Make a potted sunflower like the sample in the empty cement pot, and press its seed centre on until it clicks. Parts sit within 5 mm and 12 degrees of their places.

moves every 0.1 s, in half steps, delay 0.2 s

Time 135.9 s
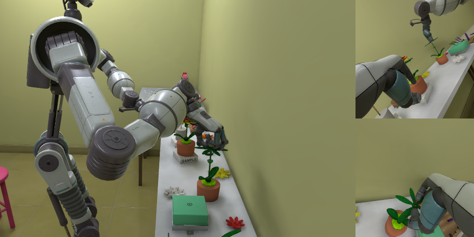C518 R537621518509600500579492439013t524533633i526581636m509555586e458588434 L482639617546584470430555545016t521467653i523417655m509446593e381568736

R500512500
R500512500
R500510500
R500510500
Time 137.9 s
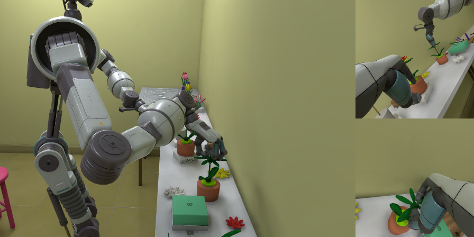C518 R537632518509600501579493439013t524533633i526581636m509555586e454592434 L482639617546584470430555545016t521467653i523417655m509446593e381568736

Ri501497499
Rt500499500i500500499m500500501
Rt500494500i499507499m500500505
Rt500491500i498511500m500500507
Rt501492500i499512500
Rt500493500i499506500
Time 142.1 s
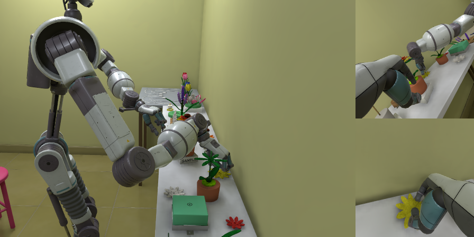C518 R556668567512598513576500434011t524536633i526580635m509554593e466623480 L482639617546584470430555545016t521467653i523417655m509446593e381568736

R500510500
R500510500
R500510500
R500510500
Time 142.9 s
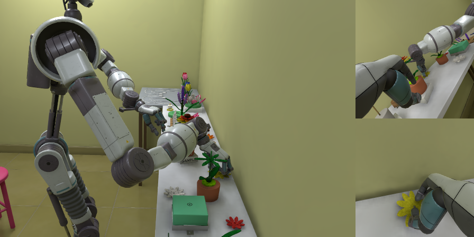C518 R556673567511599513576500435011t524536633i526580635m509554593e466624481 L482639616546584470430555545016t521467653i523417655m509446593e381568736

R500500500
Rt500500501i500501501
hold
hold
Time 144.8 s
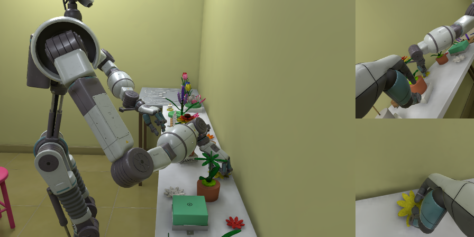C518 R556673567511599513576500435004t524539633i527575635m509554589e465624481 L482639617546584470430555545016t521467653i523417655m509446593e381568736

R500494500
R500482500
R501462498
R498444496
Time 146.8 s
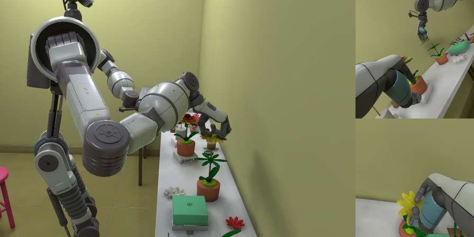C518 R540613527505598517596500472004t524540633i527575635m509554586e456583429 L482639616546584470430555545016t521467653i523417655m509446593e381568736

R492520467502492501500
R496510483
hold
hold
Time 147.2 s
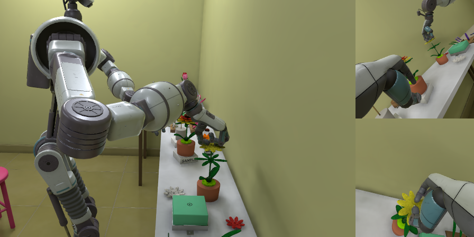C518 R538618518503598517598500481004t524540633i527574635m509554586e446565417 L482639617546584470430555545016t521467653i523417655m509446593e381568736

R502502501
R500504500
R501508498
R501510498
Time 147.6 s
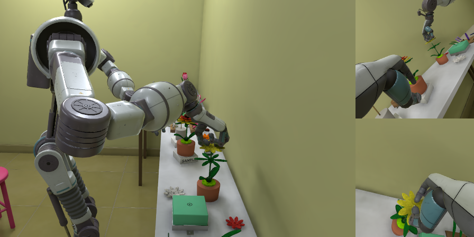C518 R538618518503598517598500481004t524540633i527574635m509554586e446563416 L482639617546584470430555545016t521467653i523417655m509446593e381568736

R501512498
R501512498
R501512498
R501510498
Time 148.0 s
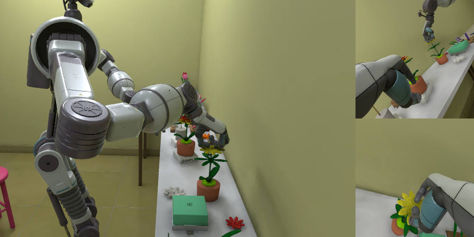C518 R538620518503598517598500481004t524540633i527574635m509554586e445565416 L482639616546584470430555545016t521467653i523417655m509446593e381568736

R500510500e501494498
R500510500t501502500i500498499m500500499e500498500
R500510500
R500514500
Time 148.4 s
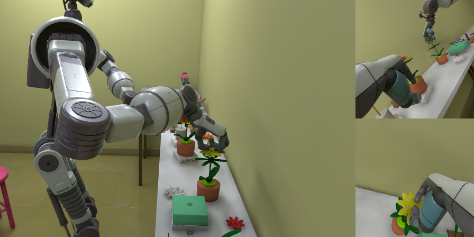C518 R538623518503598517598500481004t524540633i527574635m509554586e445565417 L482639616546584470430555545016t521467653i523417655m509446593e381568736

R500512500i500497499
R500510500
R500510500
R500510500
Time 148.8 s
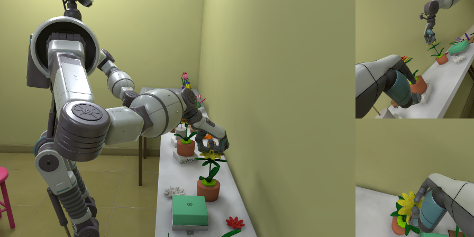C518 R538625518503598517598500481004t525540633i527574635m509554585e445566417 L482639616546584470430555545016t521467653i523417655m509446593e381568736

R500510500
R500512500
R500512500
R500510500
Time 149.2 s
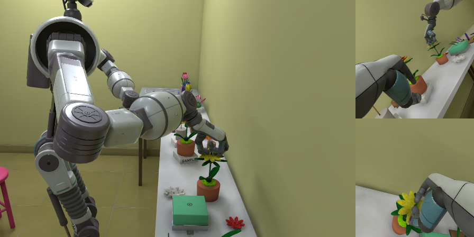C518 R538627518503598517598500481003t525540633i527574635m509554585e444568417 L482639617546584470430555545016t521467653i523417655m509446593e381568736

R500510500
R500508500
hold
hold
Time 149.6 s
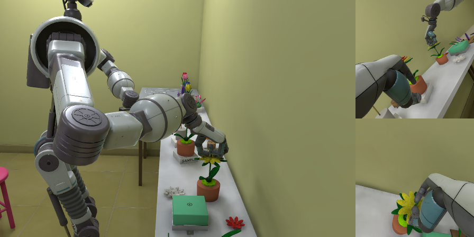C518 R538630518503598517598500481003t525540633i527574635m509554585e444569418 L482639617546584470430555545016t521467653i523417655m509446593e381568736

Ri500498499
Rt500501500i500499500
Rt500499500i500501500
hold
Rt500498500i500502500
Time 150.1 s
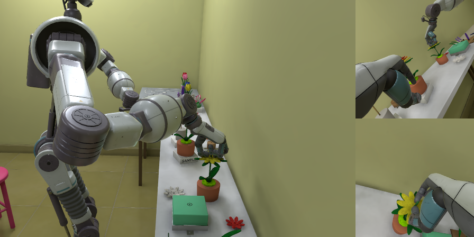C518 R538630518503598517598500481003t525540633i527574635m509554585e444570418 L482639617546584470430555545016t521467653i523417655m509446593e381568736

Rt500498500
Rt500497500i499503500
Rt500494500i499507500m500500502
Rt500495500m500500504
Rm500500505
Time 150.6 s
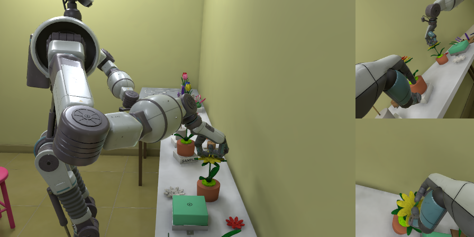C518 R538630518503598517598500481007t524538633i527576635m509554585e444570418 L482639617546584470430555545016t521467653i523417655m509446593e381568736

Rm500500505
R500498500
hold
Rt500501500m500500501
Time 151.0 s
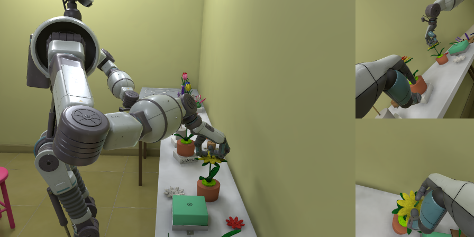C518 R538630518503598517598500481014t524533633i526582635m509554591e444570418 L482639617546584470430555545016t521467653i523417655m509446593e381568736

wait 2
Lt500501500i500498500
Lt500509502i500489502m499499507
Lt500524503i501478503m498490533
Lt500537500i505464500m497458555
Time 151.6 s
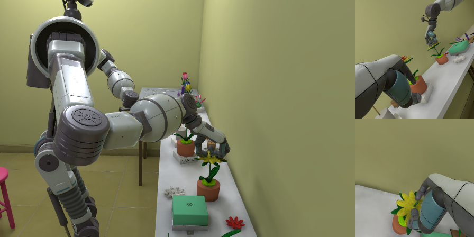C518 R538630518503598517598500481014t524534633i526582635m509554593e444570418 L482639617546584470430555545016t521467653i523416655m509446593e381568736

Lt500537497i509466497m500432551
Li507478497m502444529
Li507489497m503466505
Li503497499m502484499
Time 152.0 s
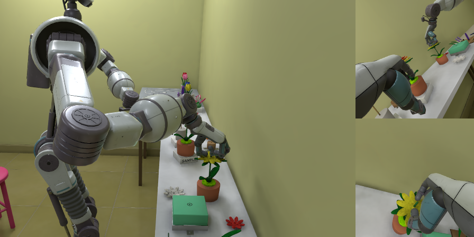C518 R538630518503598517598500481014t524534633i526582635m509554593e444570418 L482639617546584470430555545070t521496655i525387657m506424639e381568736

hold
Lm500494500
hold
hold
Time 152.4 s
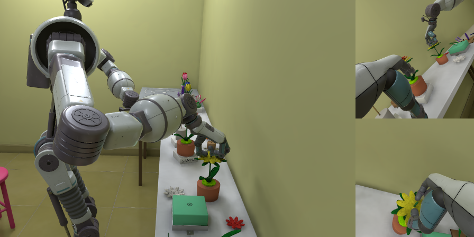C518 R538630518503598517598500481014t524534633i526582635m509554593e444570418 L482639616546584470430555545119t521513652i533374655m509372654e381568736

hold
R500472500 L497500531505500494500t500494501i501501500m500503500
R499448504 L489500565509500489500t500490501i501504500m500507500
R495444525498498493500 L477496588512498489500i501507499m500510500
R488464548495498488500 L465492594512498492500t500494500i500505498m500511500e410454515
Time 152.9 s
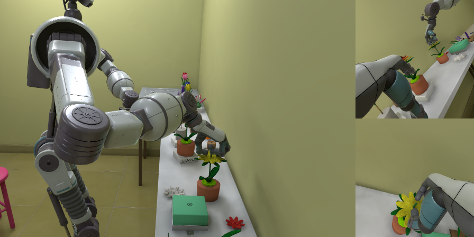C518 R538626518504598517598500481013t524534633i526582635m509554593e444568417 L482639621548583472431556547115t521510653i533377656m509371654e379567737

R486494572493498484500 L455482593512498495500t500495500m500506500
R486518590493498481500 L450476586511498499500i500499499m500505500
R481532599491496479500 L445470582510498503500i500501500
R476534598490496478500e518612584 L442466577510498506500
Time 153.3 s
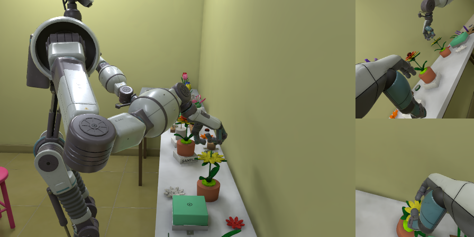C518 R536621529512598514598490483013t524534633i526582635m509554593e448577422 L474637641553582480434555551097t521501653i533384654m509383654e360558740

R474532586490496478500e511592573 L450466571509496508500
R473530572491498479500e504574564 L461470561509496511500
R475530560493498484500 L470478553508496512500
R481518544495498488500 L493482539505498510500
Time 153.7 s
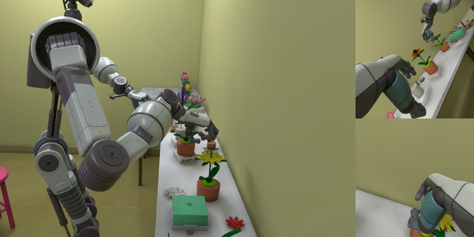C518 R532627548527596508596474486013t524534633i526582635m509554593e451601439 L463630657550586488430548553095t521500653i533385655m509385654e340543739

R481516528495498490500 L508496525503498508500
R483512523497498492500 L517498520503498508500
R485512521497498492500 L516498519503498508500
R483512520497498492500 L514498520503500508500
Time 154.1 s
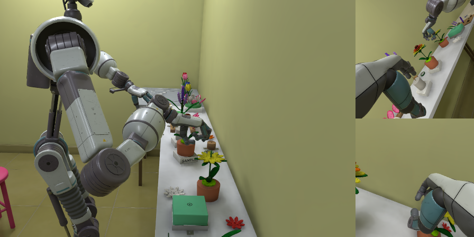C518 R528631557536593504593465489013t524534633i526582635m509554593e450611448 L461627664544589492426541554094t521500653i533385655m509385654e333537738

R482512518497500492500 L514498520503500508500
R483510520498500493500 L516498519503498508500
R468516528495498490500e490522521 L534506521503498508500
R440524543492496485500e478536531 L569516527505498512500
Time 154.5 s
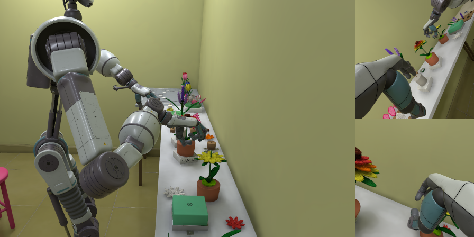C518 R525633561542591502591459491013t524534633i526582635m509554593e449615451 L464627669538592495424535554094t521500653i533385655m509385654e335537738

R425530551492498482500e466548540 L593528527504498517500
R424528548495498485500e463548540 L602534522503498515500e609538514
R435522539498498490500e470536532 L602534519502498513500
R450518528498498496500e476526525 L602536516502498513500
